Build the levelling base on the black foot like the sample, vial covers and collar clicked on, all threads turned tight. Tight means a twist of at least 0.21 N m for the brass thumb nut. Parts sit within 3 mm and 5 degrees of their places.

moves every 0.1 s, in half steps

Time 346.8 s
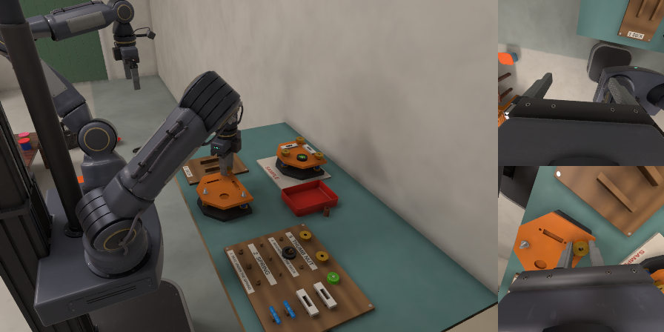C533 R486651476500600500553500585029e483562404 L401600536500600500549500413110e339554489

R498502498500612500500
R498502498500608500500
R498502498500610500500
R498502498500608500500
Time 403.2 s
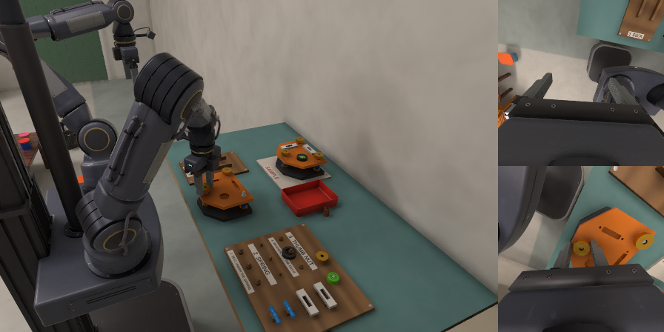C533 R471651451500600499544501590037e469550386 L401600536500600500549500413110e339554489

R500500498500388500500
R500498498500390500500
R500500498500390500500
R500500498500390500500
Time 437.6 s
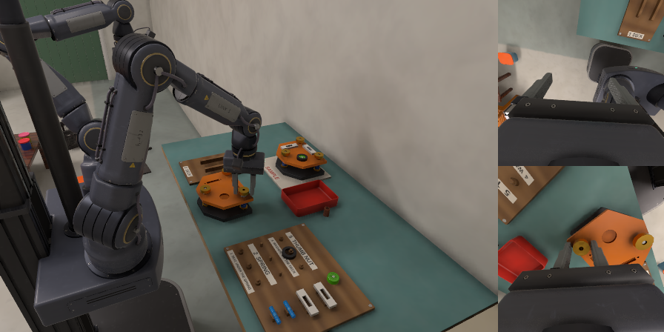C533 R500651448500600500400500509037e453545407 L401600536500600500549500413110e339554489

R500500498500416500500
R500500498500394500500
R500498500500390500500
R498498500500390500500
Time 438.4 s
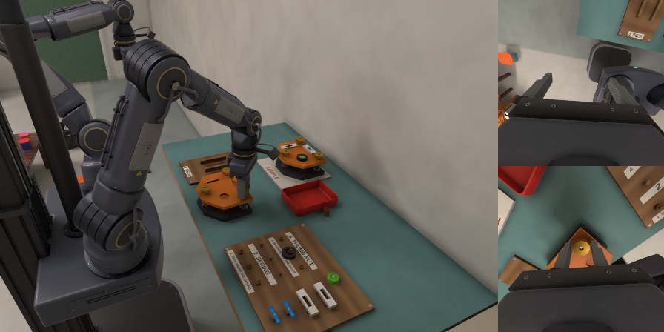C533 R500651449500600500480500402037e462547398 L401600536500600500549500413110e339554489

R500498498500390500500
R498498498500390500500
R498500498500390500500
R498500498500388500500
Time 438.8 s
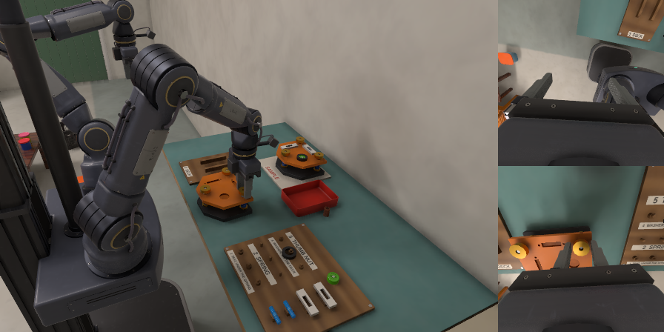C533 R500651448500600500555500417037e465548394 L401600536500600500549500413110e339554489

R500500498500390500500
R500498498500390500500
R498498498500390500500
R498500500500390500500
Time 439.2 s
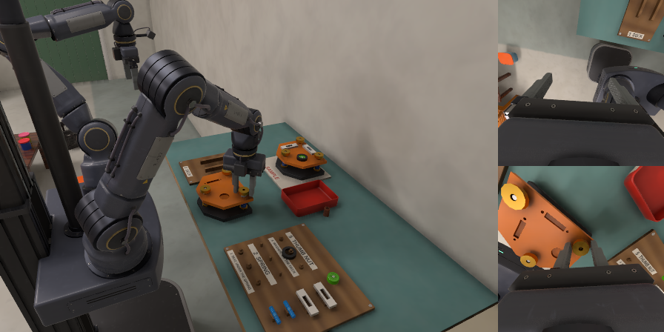C533 R500651448500600500598500480037e469550390 L401600536500600500549500413110e339554489

R498500500500390500500
R500500498500388500500
R500498498500390500500
R500500498500390500500
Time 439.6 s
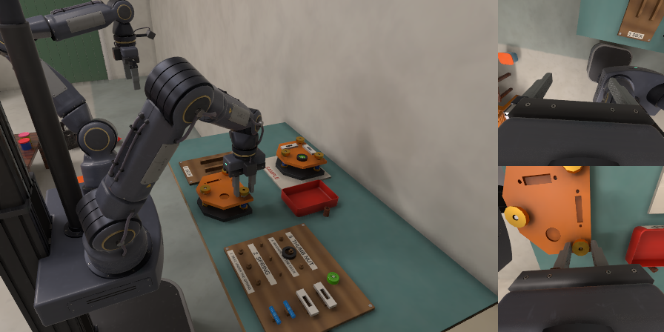C533 R500651448500600500584500554037e473552387 L401600536500600500549500413110e339554489

R498500498500388500500
R498500498500390500500
R498498500500390500500
R500498500500390500500
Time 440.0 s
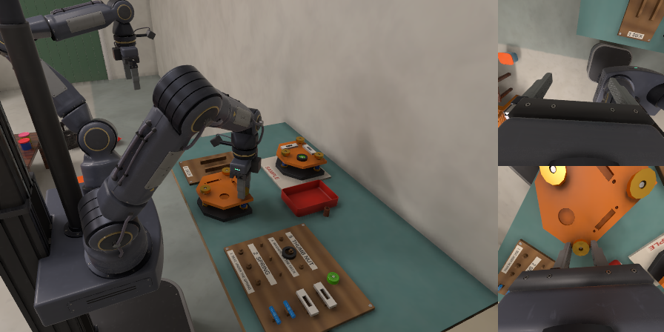C533 R500651448500600499521501598037e476554384 L401600536500600500549500413110e339554489

R500498498500388500500
R498500498500388500500
R498500498500396500500
R498500498500432500500
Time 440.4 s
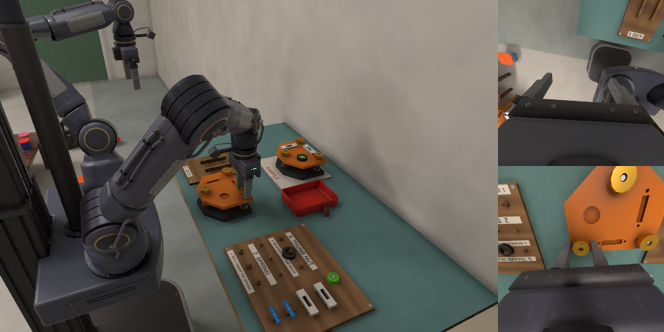C533 R500651448500600499446501584037e480557382 L401600536500600500549500413110e339554489

R500498498502474500500
hold
R500498500500500500489
R498500500
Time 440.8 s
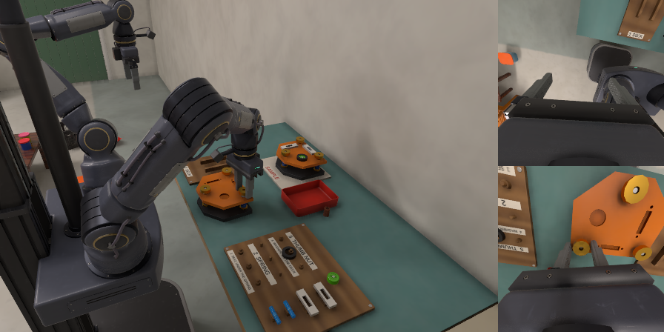C533 R500651448500600500437500577037e481558381 L401600536500600500549500413110e339554489

hold
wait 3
R500498498500500500496
hold
hold
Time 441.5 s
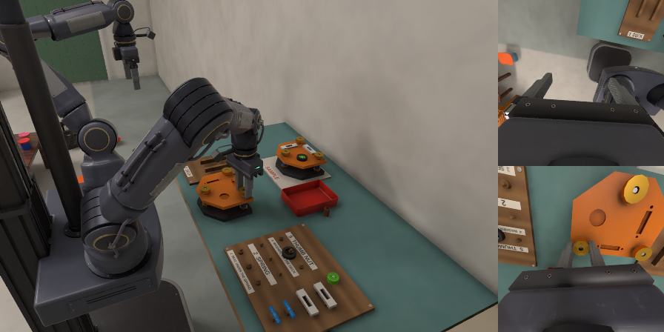C533 R500651448500600500437500577029e481558381 L401600536500600500549500413110e339554489

R498498498500544500500
R498498498500588500500
R498498498500608500500
R498498498500610500500
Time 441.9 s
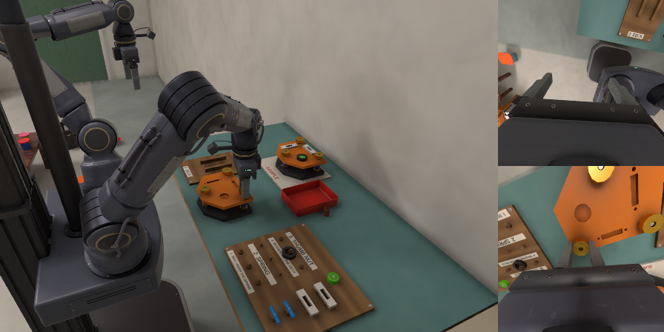C533 R500651448500600500490500600029e478556383 L401600536500600500549500413110e339554489

R498498500500612500500
R498498500500610500500
R498498500500610500500
R498498500500612500500
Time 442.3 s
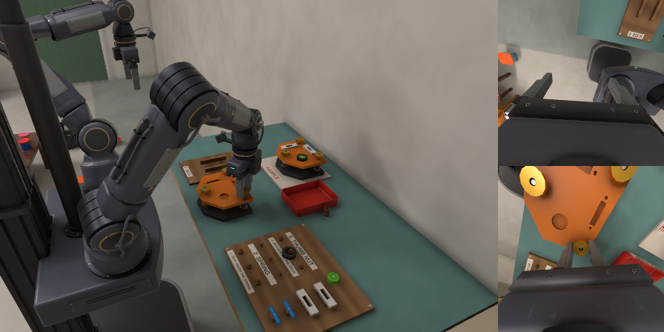C533 R500651448500600500563501578029e475553386 L401600536500600500549500413110e339554489

R498498500500614500500
R498498500500612500500
R498498500500610500500
R500498500500610500500
